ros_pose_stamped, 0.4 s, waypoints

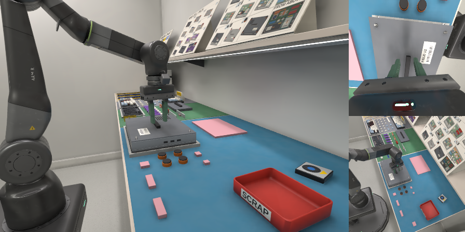R 452 69 80, 0 -1 -100, -98 -20 0, 36. Base. Camera 322 -582 256, 27 93 -24, 96 -29 -3
pose: {position: {x: 0.4521, y: 0.0693, z: 0.0796}, orientation: {x: 0.774, y: -0.633, z: 0.003, w: 0.003}}
gripper: {position: 0.0362}
base: {forward: 0.0000, left: 0.0000, turn_left: 0.000}

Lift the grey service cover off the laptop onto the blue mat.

pose: {position: {x: 0.4482, y: 0.1122, z: 0.0676}, orientation: {x: 0.718, y: -0.696, z: 0.002, w: 0.002}}
base: {forward: -0.0001, left: 0.0000, turn_left: 0.000}
